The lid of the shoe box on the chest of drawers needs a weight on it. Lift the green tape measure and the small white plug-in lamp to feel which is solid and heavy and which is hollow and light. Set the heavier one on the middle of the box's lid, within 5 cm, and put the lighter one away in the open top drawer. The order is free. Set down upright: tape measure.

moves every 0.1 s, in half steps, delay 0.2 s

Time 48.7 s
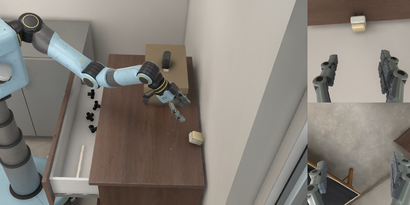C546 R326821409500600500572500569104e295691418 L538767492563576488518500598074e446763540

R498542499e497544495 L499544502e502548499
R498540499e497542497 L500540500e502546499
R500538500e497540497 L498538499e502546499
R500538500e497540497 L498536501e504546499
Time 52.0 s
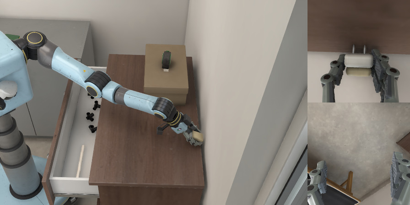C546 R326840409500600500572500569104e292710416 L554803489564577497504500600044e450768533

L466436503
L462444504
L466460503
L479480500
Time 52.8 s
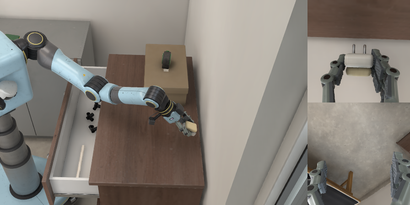C546 R326840409500600500572500569104e292710416 L545788489564577497504500600044e448775533

R500488500e499490502 L498486501e498490499
R500476500e499478502 L500476500e498474499
R498464499e501466504 L500462500e498460501
R498456501e499458504 L499454502e496452501
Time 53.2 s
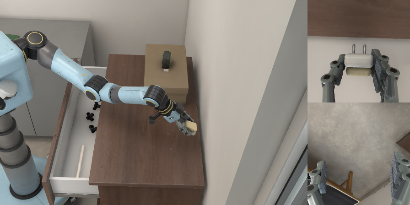C546 R326838409500600500572500569104e292710417 L545786489564577497504500600044e448774533

R500448500e496452507 L498446501e498448501
R500452500e496454505 L499452502e498450499
R500460500e501460502 L500460500e496456501
R499462502e501462502 L500460500e496458501
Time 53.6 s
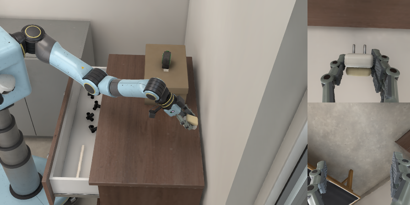C546 R326830409500600500572500569104e291701418 L545778490564577497504500600044e448765533

R499466502e504464501 L498464499e496462501
R498466501e504464501 L499464502e498460501
R498462501e501460502 L500460500e498458501
R500458500e499458504 L500458500e498456501
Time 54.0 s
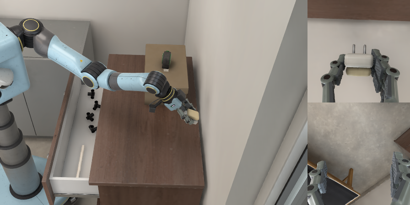C546 R326821409500600500572500569104e292693419 L545769490564577497504500600044e447755533

R500462500e503462503 L498462501e498460501
R500464500e504464501 L498464501e498462501
R500464500e502462501 L500464500e498460501
R500462500e502462501 L500462500e498458501
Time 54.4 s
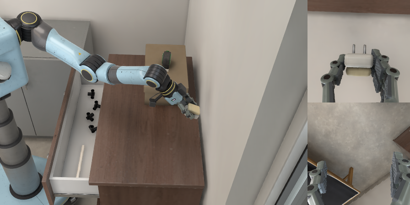C546 R326813409500600500572500569104e292685419 L545761490564577497504500600044e447746533

R498462501e502462501 L500462500e498460501
R498462501e502460501 L499460502e498458501
R499458502e502458501 L499458502e498456501
R500458500e504458501 L500456500e498456499
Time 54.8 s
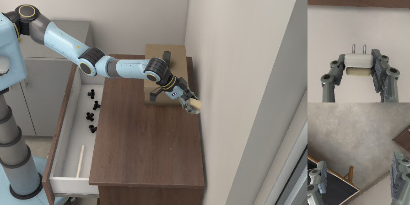C546 R326805409500600500572500569104e292677420 L545754489564577497504500600044e446738533

R500458500e502460501 L498458499e498458499
R499460502e502460501 L498458499e498458499
R499460502e502460501 L499460502e498458501
R499464502e504462499 L499464502e498460501
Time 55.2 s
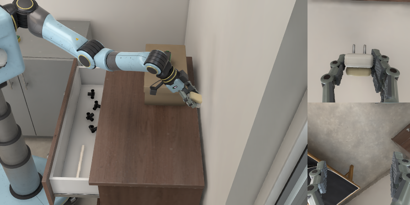C546 R326797409500600500572500569104e293669420 L545745489564577497504500600044e446728533

R500470500e509466496 L499472502e498466501
R500480500e507478496 L500482500e498476501
R498492499
hold
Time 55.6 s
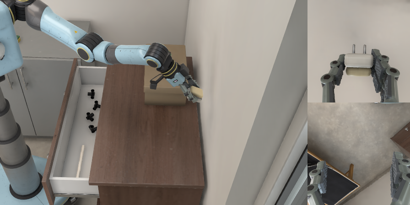C546 R326790409500600500572500569104e294661420 L545738490564577497504500600044e446720534

hold
hold
R499498502
L493500502500502500500
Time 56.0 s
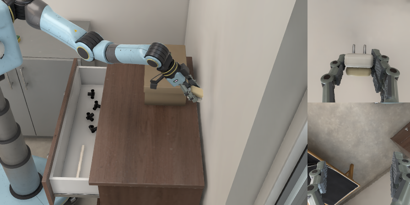C546 R326790409500600500572500569104e294660420 L545738489564577497504500600044e446719534

L472510504500508500500
L448524508500514500500
L424536510500522500500
L409542512502528501500
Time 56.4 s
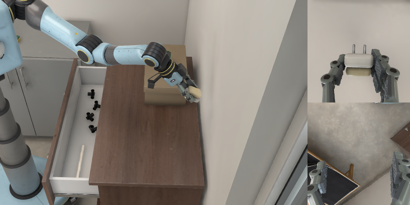C546 R326790409500600500572500569104e294660420 L543739490564577496506500600044e445723535

L401546511501530502500
L399548513501530502500
L399550513501530502500
L397550512501532502500
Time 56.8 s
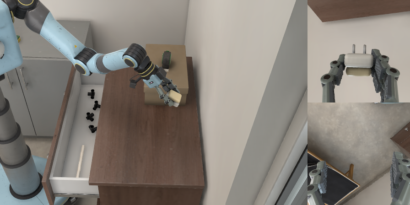C546 R326790409500600501572500569104e294660420 L523748492562576483527500596044e439747544

L397550512501532504500
L397550512501532504500
L396550514501532502500
L396548514501532502500
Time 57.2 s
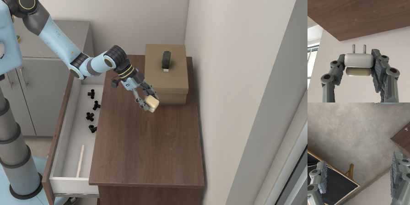C546 R326790409500600501572500569104e294660420 L502758495557577470547500588044e430763556

L396548514501532502500
L398550515499532502500
L398552515499532502500
L398552515501532502500
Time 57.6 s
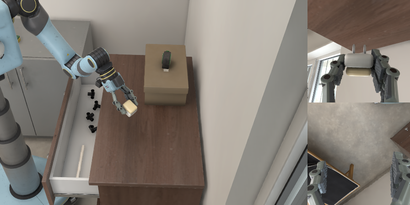C546 R326790409500600501572500569104e294660420 L480768498549577459565499576044e419774569

L398552517501534502500
L399554519501534502500
L400556522499534502500
L404560525499534502500
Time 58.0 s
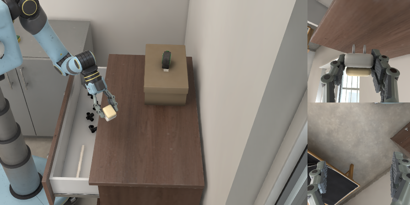C546 R326790409500600501572500569104e294660420 L459779501538577449581499559044e405781582

L409566528499536502500
L416572532499536502500
L427582537499536502500
L440588541500536500500
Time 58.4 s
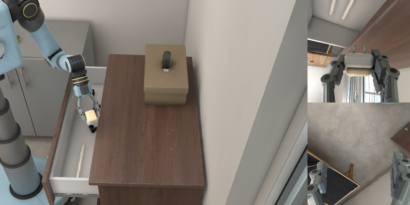C546 R326790409500600501572500569104e294660420 L440791506524578442593499538044e391783598

L456596544500536500500
L470600546498534499500
L485604546498530501500
L494606544499526502500
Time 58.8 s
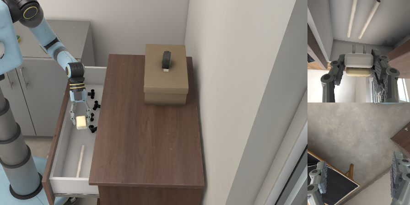C546 R326790409500600500572500569104e294660420 L430807513511578438599499517044e383778616

L501604540500524500500
L503598534500520500500
L504586528500516500500
L503570520500510500500
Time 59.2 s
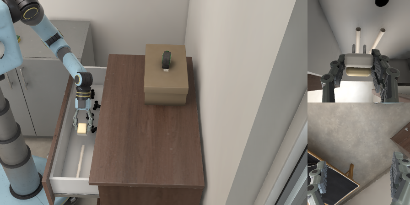C546 R326790409500600500572500569104e294660420 L428831523497577436600500495044e383774623

L503552511
L501534504502502499500
L499516502
hold
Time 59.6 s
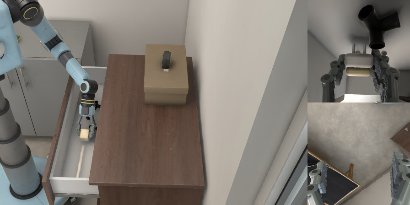C546 R326790409500600500572500569104e294660420 L429845526493576436599500488044e383776620

hold
hold
L500500500
L500504500
L500508500
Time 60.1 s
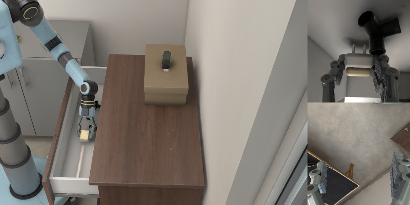C546 R326790409500600500572500569104e294660420 L429846526493577436599500488044e383777619

L500508500
L500508500
L500508500
L499500502
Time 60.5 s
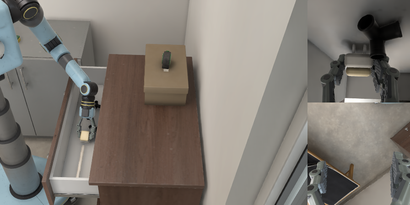C546 R326790409500600500572500569104e294660420 L429848526493577436599500488044e382777618

hold
hold
hold
hold
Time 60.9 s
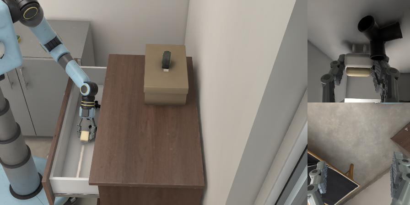C546 R326790409500600500572500569104e294660420 L429848526493577436599500488044e382777618

hold
L500500500500500500519
hold
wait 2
L499496502
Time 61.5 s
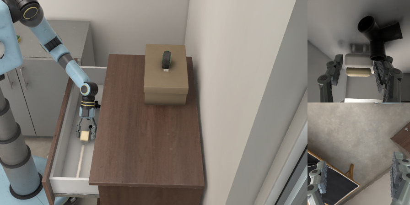C546 R326790409500600500572500569104e294660420 L429848526493577436599500488063e382777618

L500482508
L502464515
L501442519498498501500
L499426518
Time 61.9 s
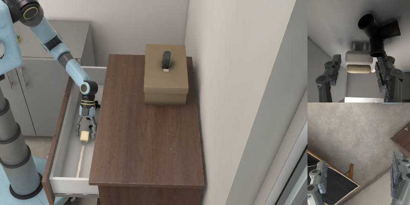C546 R326790409500600500572500569104e294660420 L429846527493577436599500488064e383777619

L497412510498496499500
L494404500498494499500
L491400493498494501500
L491400487496494501500
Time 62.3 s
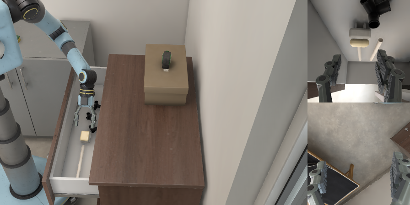C546 R326790409500600500572500569104e294660420 L429830530494576435600499491064e388769630

L490402483496494501500
L489408480496496501540
L495422480498504501500
L503440482498510499500
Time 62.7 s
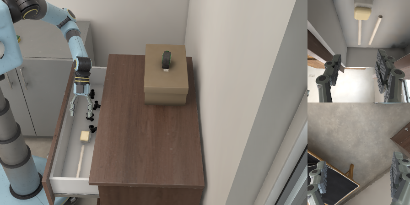C546 R326790409500600500572500569104e294660420 L427809527497575434600500495064e399758638

L514460496502510501500
L519474507506508500500
L514486510
hold
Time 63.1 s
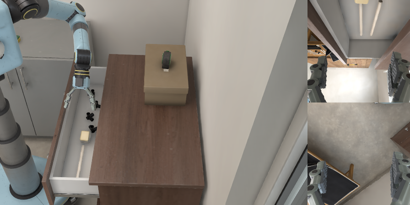C546 R326790409500600500572500569104e294660420 L428798525493575435599500490104e411749640

L500500500500502500500
hold
L500498500500500500500
hold
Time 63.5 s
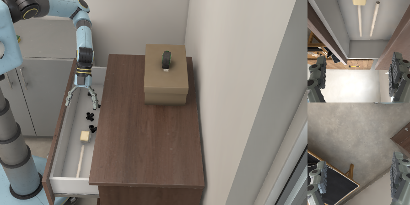C546 R326790409500600500572500569104e294660420 L429797526492576436599500488104e416745640

hold
hold
L500500500
hold
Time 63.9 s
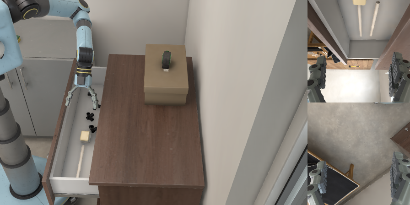C546 R326790409500600500572500569104e294660420 L429797526492577436599500488104e416744640

hold
hold
hold
hold
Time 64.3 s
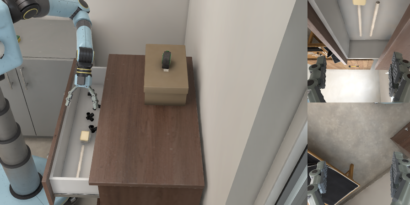C546 R326790409500600500572500569104e294660420 L429797526492577436599500488104e416745640

hold
hold
hold
hold
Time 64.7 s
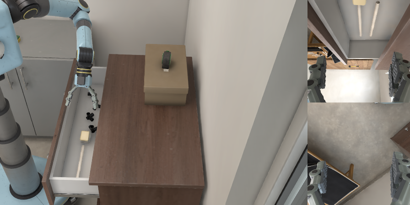C546 R326790409500600500572500569104e294660420 L429797526492577436599500488104e416745640

done
